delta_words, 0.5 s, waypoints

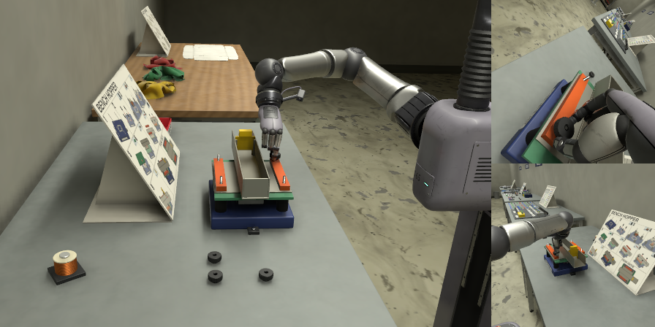R 82 412 1068, 0 100 1, 3 1 -100, 9, tips 13 25 104, 12 56 105, 6 37 53, -9 35 48. Base. Camera 522, 1 38 92, 100 -4 0

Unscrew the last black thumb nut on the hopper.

R right 4 near 2 tipnear 1 ccw 63 close 9t503518494i504479493m500501499r500500499 B500500500
